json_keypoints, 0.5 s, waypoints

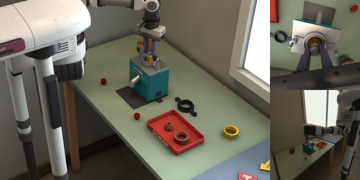R 689 157 208, 0 0 -100, -43 90 0, 24. Base. Camera -245 -1120 1212, 44 66 -61, 83 -55 2
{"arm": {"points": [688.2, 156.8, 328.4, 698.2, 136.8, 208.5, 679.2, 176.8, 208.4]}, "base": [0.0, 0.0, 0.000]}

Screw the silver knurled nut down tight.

{"arm": {"points": [687.0, 156.5, 328.3, 679.8, 149.3, 208.3, 693.5, 164.5, 208.3]}, "base": [-0.1, -0.1, 0.000]}
